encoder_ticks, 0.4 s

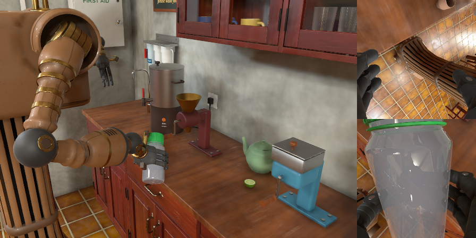R joints -44 39 125 44 -33 52, 345 -264 99, 59 39 -71, 70 -69 20, 80, tips 0 -52 145, 23 45 146, 0 45 146, -23 45 146. L joints -13 88 110 -63 74 -105, 407 386 310, -7 -53 -85, -43 -75 50, 106, tips 0 63 145, 23 -61 146, 0 -61 146, -23 -61 146. Torso joints 924. Camera -175 -1209 704, 52 77 -36, 83 -56 1
1553,2495,3470,2549,1678,2637,80,0,-52,145,23,45,146,0,45,146,-23,45,146,1902,3052,3296,1329,2885,859,106,0,63,145,23,-61,146,0,-61,146,-23,-61,146,924

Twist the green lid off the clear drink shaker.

1621,2365,3477,2595,1386,2447,65,0,-20,141,23,27,144,0,27,144,-23,27,144,1836,2926,3366,1262,2839,819,106,0,62,145,23,-61,146,0,-61,146,-23,-61,146,925
